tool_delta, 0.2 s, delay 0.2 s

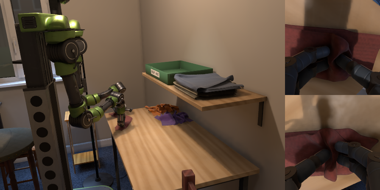R -184 651 1591, 0 100 0, -22 0 -98, 7, tips 0 -12 144, 12 12 145, -12 13 145. L -249 651 1841, 0 100 0, -66 0 75, 9, tips 0 14 143, 12 -13 145, -12 -12 145. Base. Camera 670, -2 27 96, 100 6 0

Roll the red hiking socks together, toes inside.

R500506500500500500560t500466500i500533500m500520501 L501507501500500500561t500530501i500469500m500467500 B500500500
